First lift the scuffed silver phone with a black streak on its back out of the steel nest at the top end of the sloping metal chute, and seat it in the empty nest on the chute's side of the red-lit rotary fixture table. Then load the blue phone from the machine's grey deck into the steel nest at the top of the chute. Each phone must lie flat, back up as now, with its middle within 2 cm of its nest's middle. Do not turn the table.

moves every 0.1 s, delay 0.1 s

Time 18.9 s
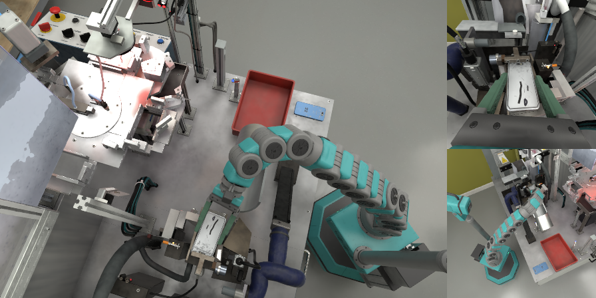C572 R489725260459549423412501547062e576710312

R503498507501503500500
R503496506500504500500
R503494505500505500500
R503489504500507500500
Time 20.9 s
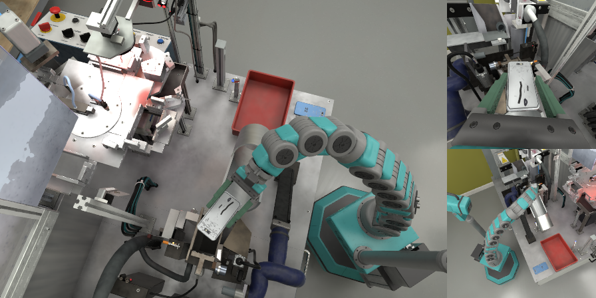C572 R498708274439549438429500571062e599693311

R530486531501503499500
R535489534501502499500
R538493535502500499500
R540496535502499498500
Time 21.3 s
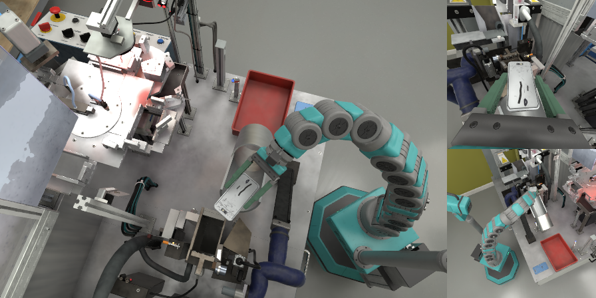C572 R509704286437550441432500573062e609690315

R542497535502498498500
R541499536502498498500
R541501536502498498500
R541506535502499497500
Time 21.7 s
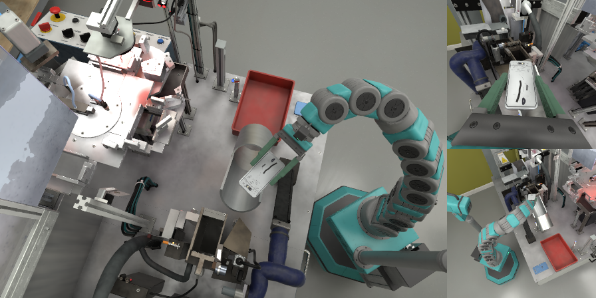C572 R527703302438553442431500572061e623687323

R541509535502500497500
R540516533502500497500
R539522532503501497500
R538525532503502496500
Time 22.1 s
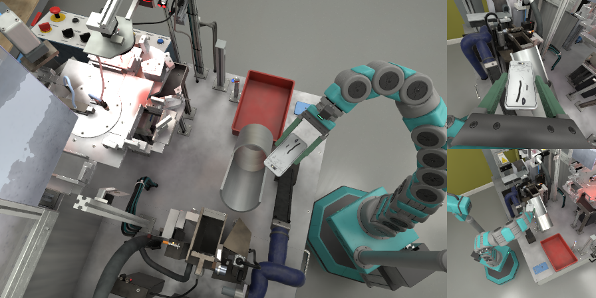C572 R544707317440556443431500572061e637687330

R538524532503502496500
R538525532503502496500
R538525532503502497500
R538526531503501497500
